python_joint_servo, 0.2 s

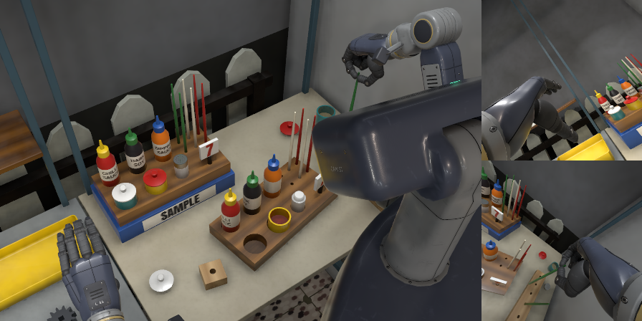R joints 96 53 -35 103 60 -100 -11, 336 -545 313, 10 0 -100, 96 -26 10, 0, tips 18 36 106, 19 51 108, 7 44 68, -9 40 61, -20 38 55. L joints -46 -10 41 111 82 -24 -71, 507 79 254, 75 -43 -50, -43 25 -87, 96, tips 15 12 123, 21 -106 124, 4 -106 125, -13 -107 122, -28 -104 102. Torso joints 640. Base. Camera 2 336 1070, 39 -54 -75, -81 -59 0
right.servo_j([1.670, 0.930, -0.603, 1.793, 1.048, -1.744, -0.195])
right.gripper.move(0.000)
right.move_thumb(0.018, 0.036, 0.106)
right.move_index(0.019, 0.051, 0.108)
right.move_middle(0.007, 0.044, 0.068)
right.move_ring(-0.009, 0.040, 0.061)
right.move_little(-0.020, 0.038, 0.055)
left.servo_j([-0.806, -0.166, 0.723, 1.945, 1.431, -0.419, -1.241])
left.gripper.move(0.096)
left.move_thumb(0.015, 0.012, 0.123)
left.move_index(0.021, -0.106, 0.124)
left.move_middle(0.004, -0.106, 0.125)
left.move_ring(-0.013, -0.107, 0.122)
left.move_little(-0.028, -0.104, 0.102)
torso.move(0.640)
base.move(0.000, 0.000, 0.000)

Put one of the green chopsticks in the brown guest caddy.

right.servo_j([1.704, 0.931, -0.570, 1.963, 1.115, -1.859, -0.076])
right.move_thumb(0.019, 0.041, 0.104)
right.move_index(0.020, 0.047, 0.105)
right.move_middle(0.007, 0.044, 0.069)
right.move_ring(-0.010, 0.040, 0.060)
left.servo_j([-0.806, -0.163, 0.724, 1.944, 1.427, -0.420, -1.238])
